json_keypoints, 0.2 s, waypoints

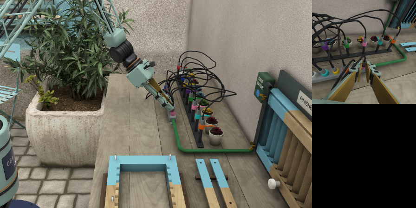R 848 152 77, 67 -24 -70, -34 -94 0, 14. Base. Camera 659 -1164 756, 9 89 -45, 100 -7 5
{"arm": {"points": [767.2, 180.8, 160.4, 853.7, 167.5, 76.6, 842.3, 135.8, 76.6]}, "base": [0.0, 0.0, 0.000]}

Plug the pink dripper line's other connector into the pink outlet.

{"arm": {"points": [768.6, 180.8, 148.0, 852.2, 161.6, 63.4, 845.5, 142.7, 63.5]}, "base": [-0.5, 0.0, 0.000]}
